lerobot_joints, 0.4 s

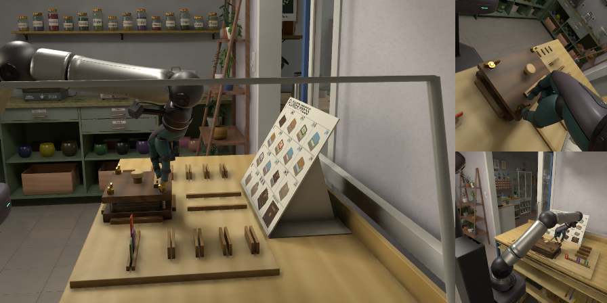R joints 29 49 24 53 13 102 -123, 575 -87 123, 1 0 -100, -41 91 0, 10, tips 15 29 124, 15 64 125, 7 43 74, -10 40 66, -21 39 60. Torso joints 635. Base. Camera 615 -1172 427, 10 97 -23, 99 -11 -1
{"j1.pos": 28.8, "j2.pos": 48.6, "j3.pos": 24.3, "j4.pos": 52.7, "j5.pos": 12.6, "j6.pos": 102.2, "j7.pos": -123.0, "grip.pos": 10, "thumb_x.pos": 15.4, "thumb_y.pos": 29.0, "thumb_z.pos": 124.4, "index_x.pos": 15.3, "index_y.pos": 64.4, "index_z.pos": 125.2, "middle_x.pos": 6.6, "middle_y.pos": 43.2, "middle_z.pos": 74.1, "ring_x.pos": -9.9, "ring_y.pos": 40.1, "ring_z.pos": 66.2, "little_x.pos": -21.4, "little_y.pos": 38.9, "little_z.pos": 59.7, "t1.pos": 634.9, "forward.pos": 0.0, "left.pos": 0.0, "turn_left.pos": 0.0}

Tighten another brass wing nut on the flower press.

{"j1.pos": 28.9, "j2.pos": 48.9, "j3.pos": 24.1, "j4.pos": 53.5, "j5.pos": 12.6, "j6.pos": 101.0, "j7.pos": -123.0, "grip.pos": 0, "thumb_x.pos": 16.0, "thumb_y.pos": 41.2, "thumb_z.pos": 121.2, "index_x.pos": 17.1, "index_y.pos": 53.8, "index_z.pos": 122.4, "middle_x.pos": 6.5, "middle_y.pos": 43.1, "middle_z.pos": 73.1, "ring_x.pos": -9.9, "ring_y.pos": 40.1, "ring_z.pos": 65.1, "little_x.pos": -21.3, "little_y.pos": 38.9, "little_z.pos": 58.7, "t1.pos": 634.9, "forward.pos": 0.0, "left.pos": 0.0, "turn_left.pos": 0.0}
